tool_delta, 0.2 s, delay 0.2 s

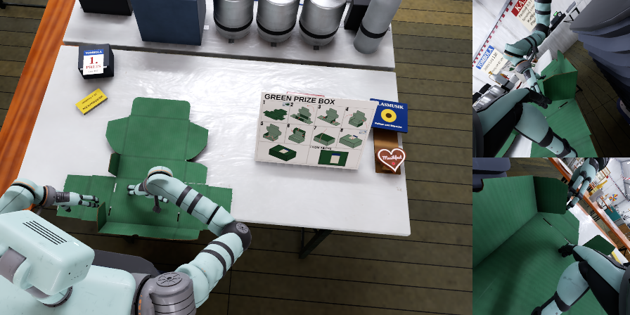R -278 1329 429, 16 99 -3, -95 17 26, 81, tips 13 -31 89, 18 110 90, 3 111 91. L -488 1281 381, 14 99 2, -97 14 -18, 81, tips 13 9 104, 18 -87 105, 3 -88 105. Base. Camera 2111, 2 91 40, 100 -2 0

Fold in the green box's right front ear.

R500499511506501499500t500500501i500500500m501490507 L464473495490502467500t500500500i501499500m500500500 B500500500
